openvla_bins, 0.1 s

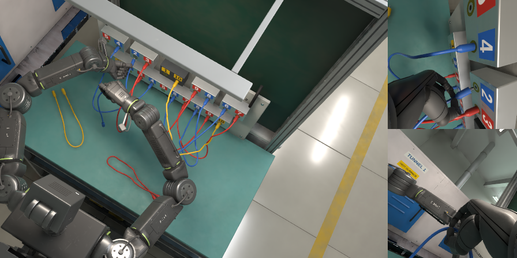R -322 -135 1447, -66 -20 73, -41 -72 -56, 0, tips 15 30 91, 16 44 92, 6 38 53, -8 36 47, -18 35 43. L -242 -241 1627, 93 2 36, 36 -21 -91, 0, tips 15 -30 91, 17 -44 92, 5 -38 52, -8 -36 46, -18 -36 42. Base. Camera 1710, 13 -37 -92

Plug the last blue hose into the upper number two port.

128 128 128 128 128 128 0 128 128 128 128 128 128 128 128 128 128 128 128 128 128 128 129 127 129 128 128 128 2 128 128 128 128 128 128 128 128 128 128 128 128 128 128 128 128 128 128
